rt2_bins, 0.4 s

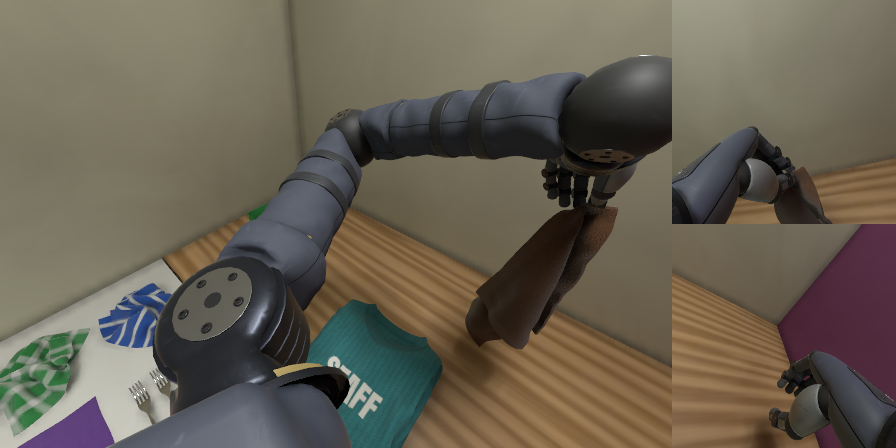R 420 -321 196, 26 -4 -97, 96 -13 26, 28, tips 15 25 124, 21 69 126, 4 68 125, -13 69 122, -28 71 109. L 542 186 499, 39 -13 -91, -79 -56 -26, 0, tips 18 -39 124, 22 -51 126, 3 -47 126, -13 -47 122, -28 -49 109. Base. Head 63 39. Camera 89 76 706, 35 69 -63, 89 -45 0

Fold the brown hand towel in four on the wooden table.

0 128 128 128 128 128 128 180 128 128 128 128 128 128 128 128 128 128 128 128 128 128 128 144 89 115 139 142 118 255 128 128 128 128 128 128 128 128 128 128 128 128 128 128 128 128 128 128 128 128
